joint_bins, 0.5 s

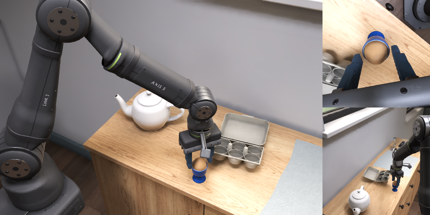R joints 51 33 98 0 49 -101, 327 -374 80, 0 0 -100, -77 64 0, 54. Camera -304 -677 883, 63 43 -65, 52 -85 -5

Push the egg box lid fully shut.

127 110 118 126 157 121 218
